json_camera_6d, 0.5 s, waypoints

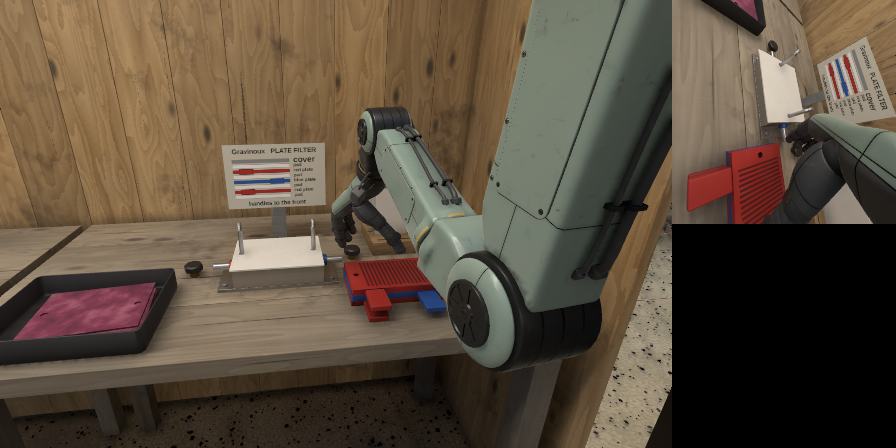R 69 41 761, 39 80 46, -70 -7 71, 115, tips 19 -18 145, 27 130 147, 5 131 147, -16 131 143. Base. Camera 1261, 0 -93 -37
{"arm": {"position": [0.069, 0.041, 0.761], "rotation": [-0.601, 0.597, -0.532, -0.698, -0.067, 0.713], "gripper": 0.115, "thumb": [0.019, -0.018, 0.145], "index": [0.027, 0.130, 0.147], "middle": [0.005, 0.131, 0.147], "ring": [-0.016, 0.131, 0.143]}, "base": [0.000, 0.000, 0.000]}

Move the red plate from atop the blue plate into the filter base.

{"arm": {"position": [0.110, 0.051, 0.783], "rotation": [-0.953, 0.199, -0.229, -0.286, -0.329, 0.900], "gripper": 0.115, "thumb": [0.019, -0.018, 0.145], "index": [0.027, 0.131, 0.147], "middle": [0.005, 0.131, 0.148], "ring": [-0.016, 0.132, 0.143]}, "base": [0.000, 0.000, 0.000]}
